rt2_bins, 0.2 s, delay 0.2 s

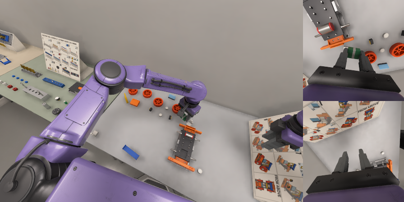R 410 -371 1062, 0 0 -100, -96 29 0, 34. L 494 -55 963, 1 0 -100, 58 81 0, 36. Base. Camera 122 23 1523, 59 19 -79, 30 -95 0

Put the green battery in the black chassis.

0 128 128 128 128 128 128 163 86 120 132 129 127 64 255 128 128 128
